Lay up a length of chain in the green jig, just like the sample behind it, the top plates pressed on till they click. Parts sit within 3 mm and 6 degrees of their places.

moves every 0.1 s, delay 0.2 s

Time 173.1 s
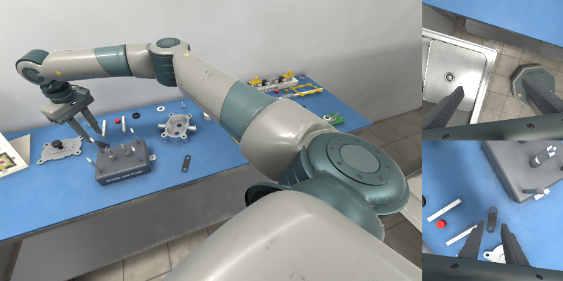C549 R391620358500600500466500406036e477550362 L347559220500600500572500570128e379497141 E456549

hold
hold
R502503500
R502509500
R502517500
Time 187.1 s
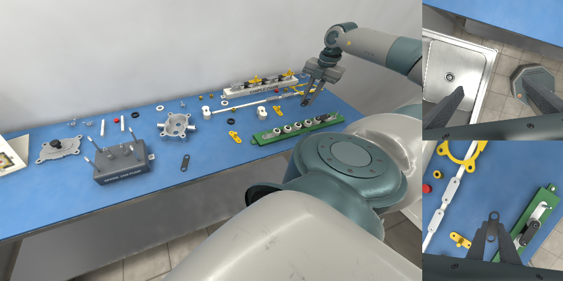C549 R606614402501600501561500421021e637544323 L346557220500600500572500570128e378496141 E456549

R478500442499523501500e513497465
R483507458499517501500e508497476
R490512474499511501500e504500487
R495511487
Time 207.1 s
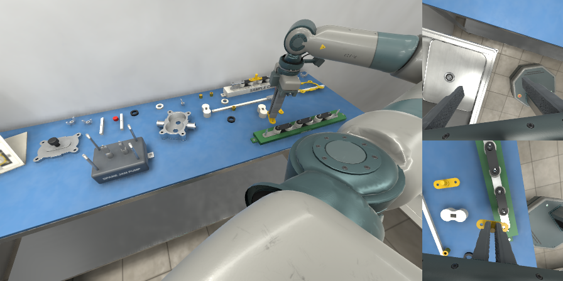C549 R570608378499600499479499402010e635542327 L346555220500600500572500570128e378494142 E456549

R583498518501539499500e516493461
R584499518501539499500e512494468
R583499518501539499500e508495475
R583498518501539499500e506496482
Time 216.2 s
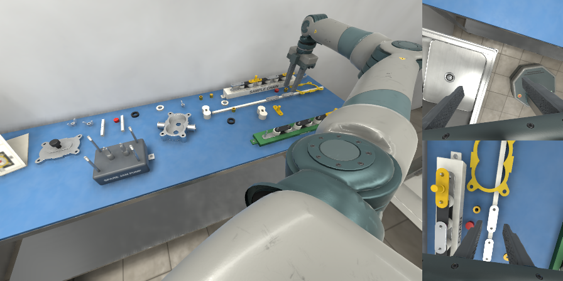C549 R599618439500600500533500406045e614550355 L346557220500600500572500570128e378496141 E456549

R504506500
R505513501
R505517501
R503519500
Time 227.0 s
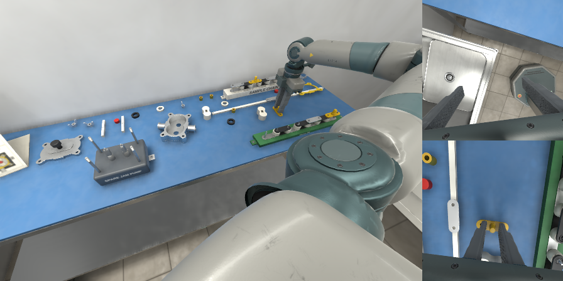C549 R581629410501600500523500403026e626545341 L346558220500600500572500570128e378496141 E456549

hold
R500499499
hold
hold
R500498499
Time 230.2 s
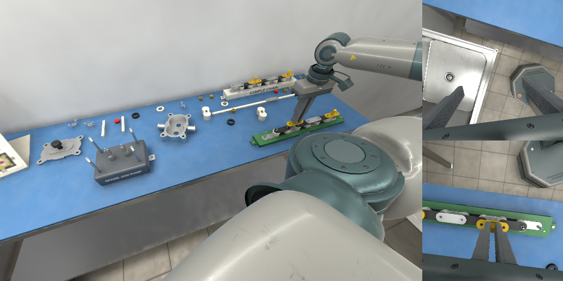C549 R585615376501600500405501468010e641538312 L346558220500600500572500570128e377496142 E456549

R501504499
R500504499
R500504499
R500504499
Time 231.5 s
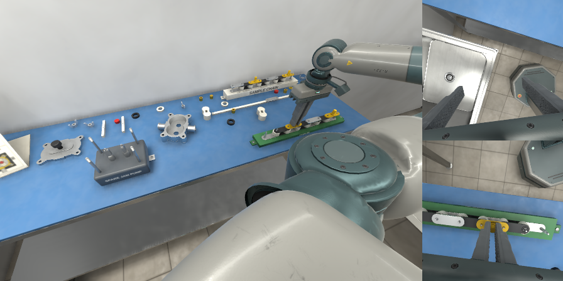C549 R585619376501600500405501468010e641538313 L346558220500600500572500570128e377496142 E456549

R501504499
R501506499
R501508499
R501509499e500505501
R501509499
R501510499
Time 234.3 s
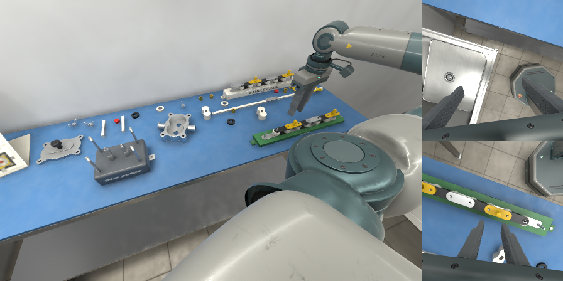C549 R583610389500600500424500435037e637540322 L346558220500600500572500570128e377496142 E456549

R494504556500454500500
R494504556501454500500
R494505555501454500500
R494505555501454500500
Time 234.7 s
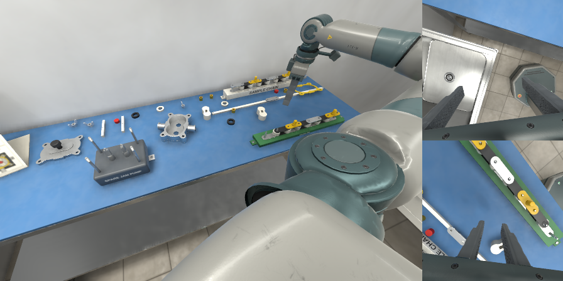C549 R582611406500600499462499408037e629543336 L346558220500600500572500570128e378496141 E456549

R494507552501457500500
R495509548501461499500
R496512538501468499500
R497515528501476499500
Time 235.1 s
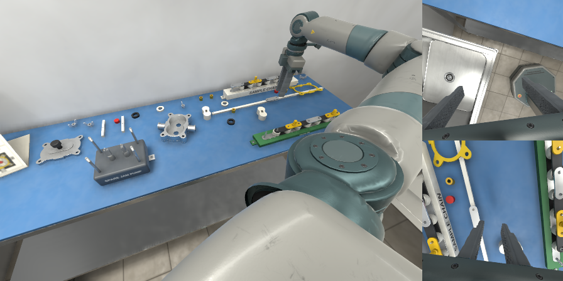C549 R580613424500600499511499401037e619547349 L346558220500600500572500570128e378496141 E456549

R499514516501485500500
R500511508
hold
hold
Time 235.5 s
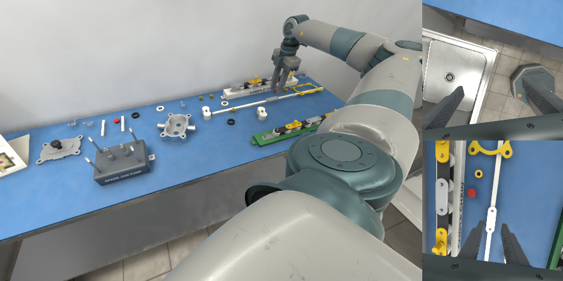C549 R579619431500600499533499406037e614549354 L346558220500600500572500570128e378496141 E456549

hold
R499503499
R499508499
R499514499
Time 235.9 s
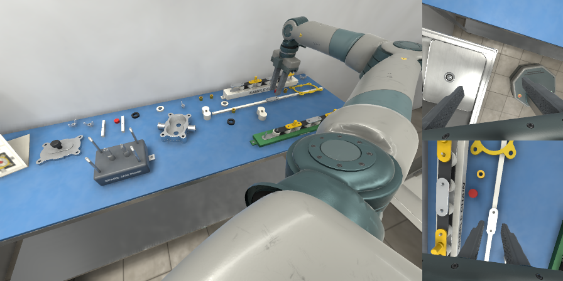C549 R579619432500600500533500406037e614549355 L346558220500600500572500570128e378496141 E456549

R500518499
R500519499
R500519498
R500514499
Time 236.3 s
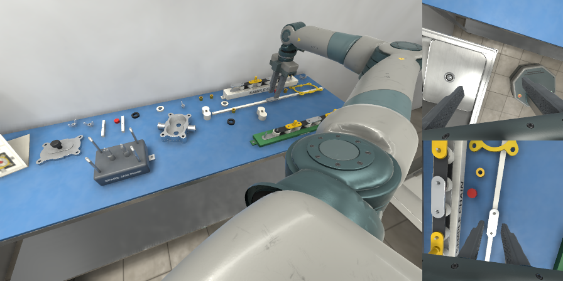C549 R579625432500600499533499406037e614550355 L346558220500600500572500570128e378496141 E456549

R500509499
R500504499
hold
hold
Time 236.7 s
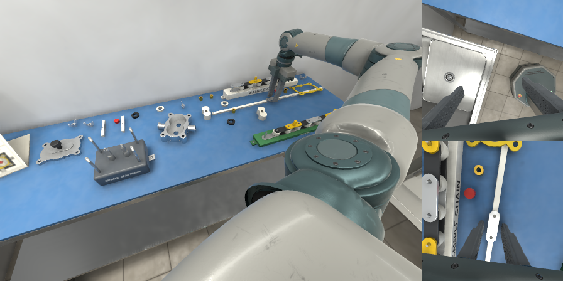C549 R578629432500600500533500406037e613550355 L346558220500600500572500570128e378496141 E456549

hold
R500499499501499500463
hold
hold
R501499499500500500500
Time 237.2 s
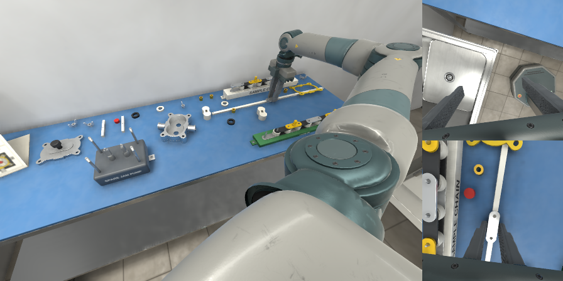C549 R578629432500600500534500406022e614550355 L346558220500600500572500570128e378496141 E456549

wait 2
R500498499
R500496499
R500491498
R499480496
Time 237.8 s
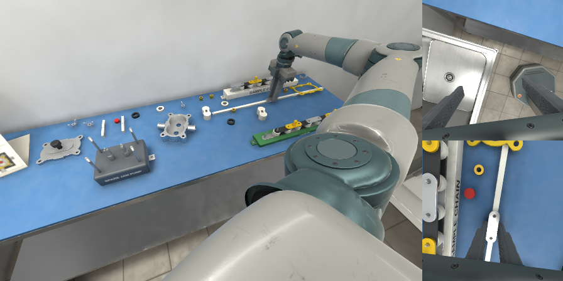C549 R579629432500600500534500406022e614550355 L346558220500600500572500570128e378496141 E456549

R498469491
R493461475
R489460457
R484468439
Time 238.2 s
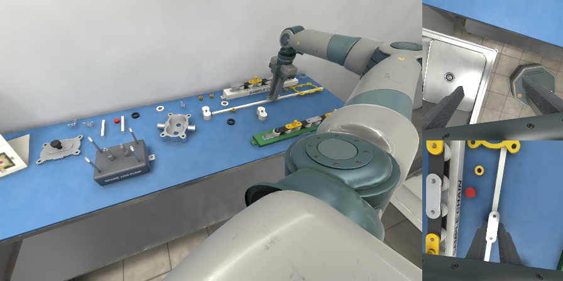C549 R578621429500600500534500406022e616549353 L346558220500600500572500570128e378496141 E456549

R482479427e530491465
R479490421
R478496418
R478500417498501501500
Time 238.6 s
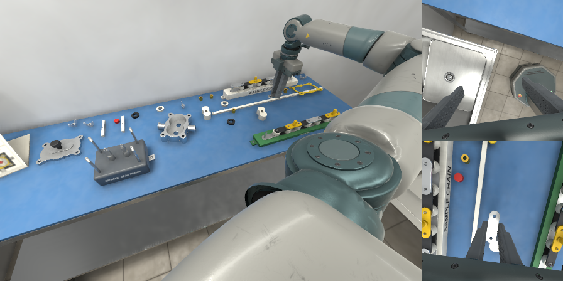C549 R572613408501600502534501406022e626544342 L346558220500600500572500570128e378496141 E456549

R478500418
R480500423e515495474
R482501431
R486506448
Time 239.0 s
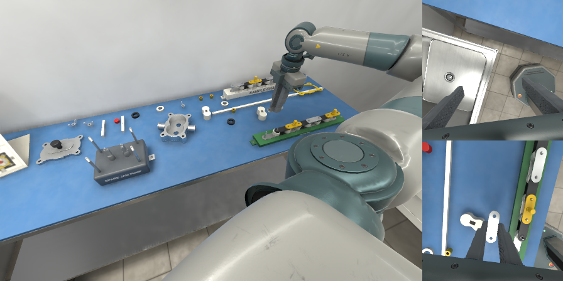C549 R565613382501600501533501406022e633541331 L346558220500600500572500570128e378496141 E456549

R491510464
R495511481
R498509491
hold
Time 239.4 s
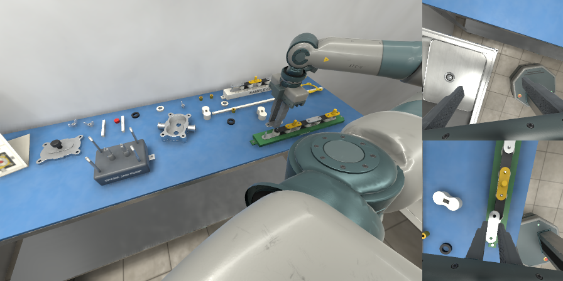C549 R561615368500600500533500406022e635540327 L346558220500600500572500570128e378496142 E456549

hold
R501500499
hold
hold
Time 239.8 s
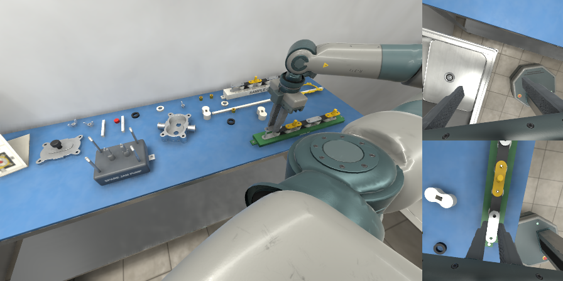C549 R561617367500600500533500406022e635540327 L346558220500600500572500570128e378496142 E456549

R500500499
R500502500
R500504500
R500506500
R500506499
R501507499
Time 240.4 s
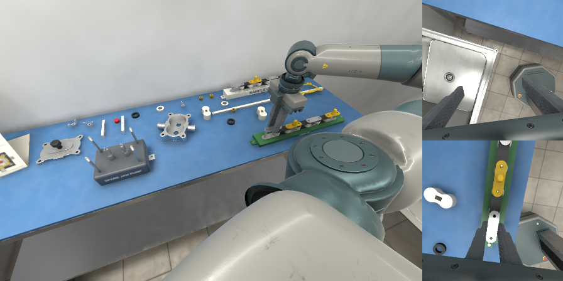C549 R561618367500600500533500406022e635540327 L346558220500600500572500570128e378496142 E456549

R501506499
R501505499
hold
R500501499
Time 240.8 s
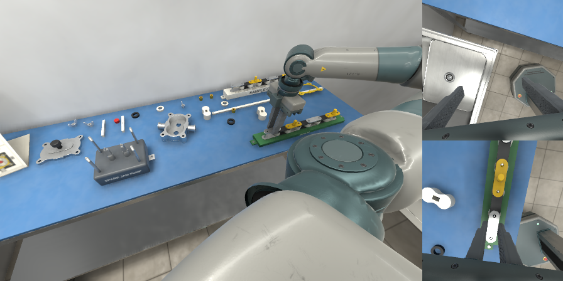C549 R561621367500600500533500406022e635540327 L346558220500600500572500570128e378496142 E456549

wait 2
R500501499
R501503499
R501505499
R501507499
R501508499
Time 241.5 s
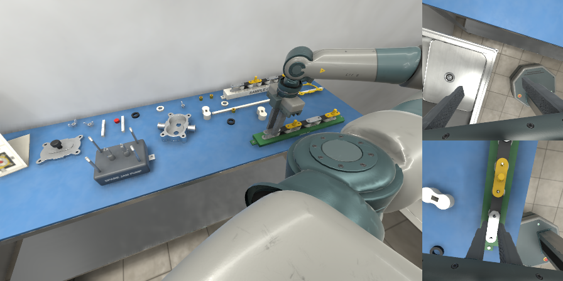C549 R561621368500600500533500406022e634540328 L346558220500600500572500570128e378496142 E456549

R501510499
R501510499
R501511499
R501512499
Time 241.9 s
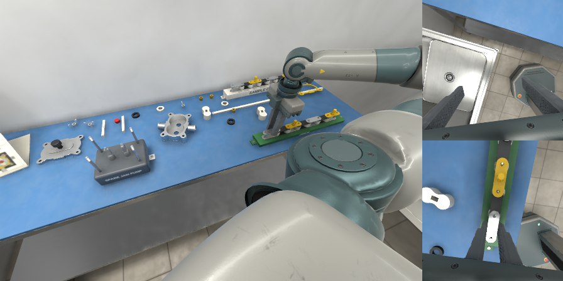C549 R561621368500600500533500406022e635540328 L346558221500600500572500570128e378496142 E456549

R501500500
hold
hold
hold
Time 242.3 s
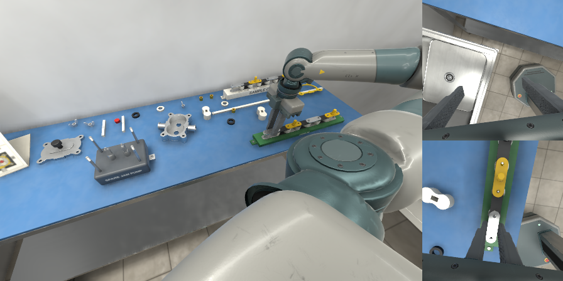C549 R561621368500600500533500406022e634540328 L346558220500600500572500570128e378496142 E456549

R501499499501500500500
hold
R500499499500500500540
R500499499500500500540
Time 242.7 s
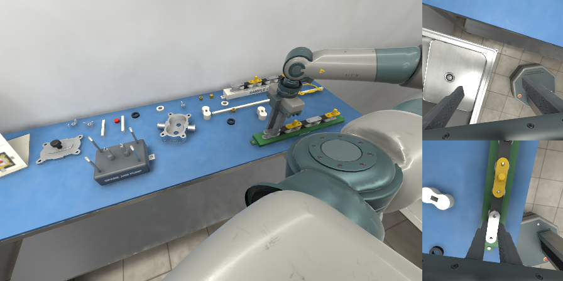C549 R561621368500600500533500406022e634540327 L346558220500600500572500570128e378496142 E456549

R500499499500500500540
R501500499500500500510
hold
hold
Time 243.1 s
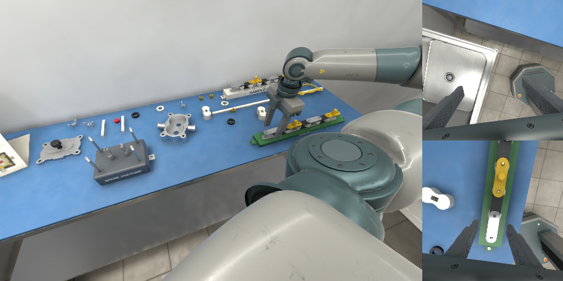C549 R561621367500600500533500406064e634540328 L346558220500600500572500570128e378496142 E456549

R500498499
R500495499
R500485499
R501471499
R505455501
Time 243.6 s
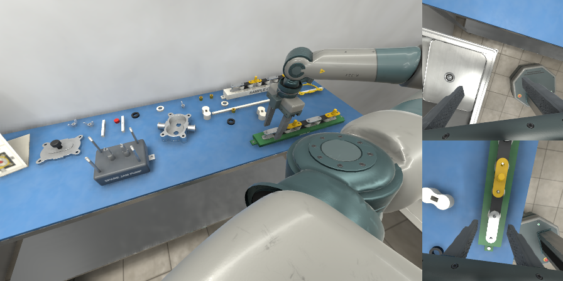C549 R561620367500600500533500406064e634540327 L346558220500600500572500570128e378496141 E456549

R514439504e505499489
R523429507e506499487
R531423509e506494486
R535423510e504477484
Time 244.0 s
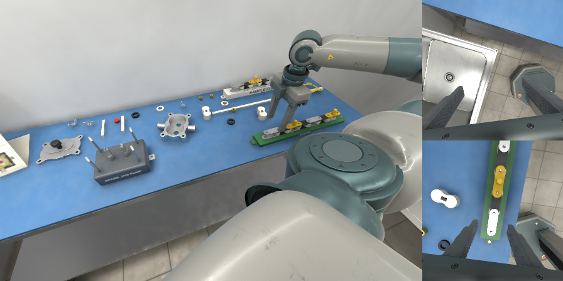C549 R564602369500600500533500406064e636539324 L346558220500600500572500570128e378496142 E456549

R535427510e502461481
R531435509e499451480
R525446507e496449480
R518460506e494454483
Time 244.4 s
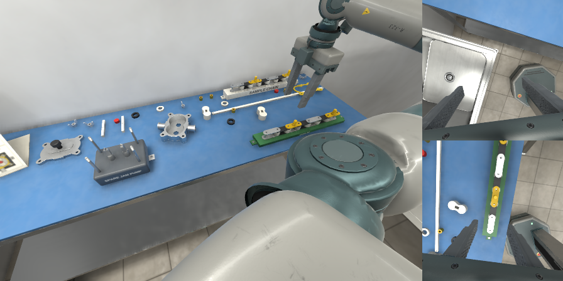C549 R575578372500600500533500406064e637529317 L346558220500600500572500570128e378496142 E456549

R512475504e494465487
R507487502e496478492
R503494501e498489495
hold
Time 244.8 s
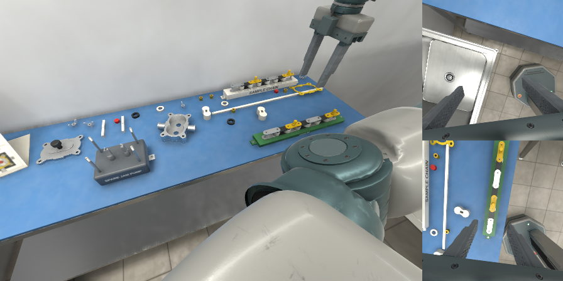C549 R580568374500600500533500406064e636517313 L346558220500600500572500570128e378496142 E456549

hold
hold
hold
hold
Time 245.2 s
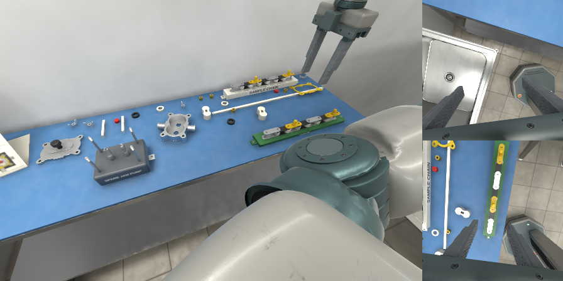C549 R580567374500600500533500406064e635515312 L346558220500600500572500570128e378496142 E456549

hold
hold
hold
hold
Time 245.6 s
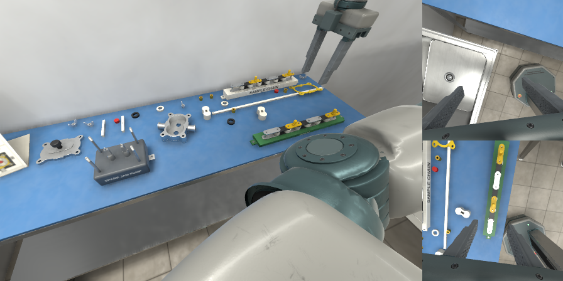C549 R580567374500600500533500406064e635515312 L346558220500600500572500570128e378496142 E456549

hold
hold
hold
hold
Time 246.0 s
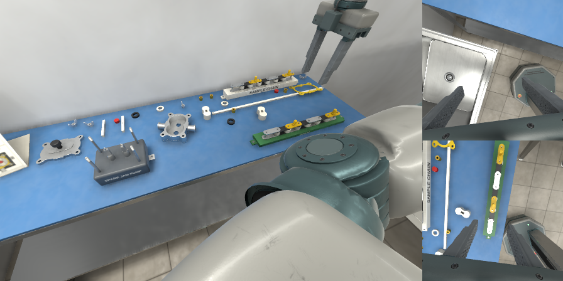C549 R580567374500600500533500406064e635515312 L346558220500600500572500570128e378496142 E456549

done
